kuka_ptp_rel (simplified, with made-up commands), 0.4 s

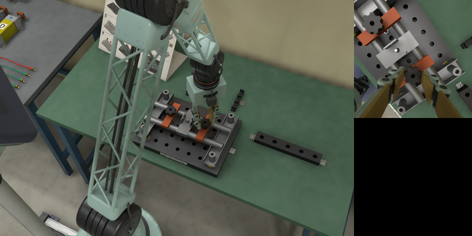R joints 27 24 132 0 24 127, 510 -240 148, 0 0 -100, 44 -90 0, 44. Torso joints 92. Base. Camera -335 -282 1368, 57 10 -82, 12 -99 -4

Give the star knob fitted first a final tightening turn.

GRIP(57.1)
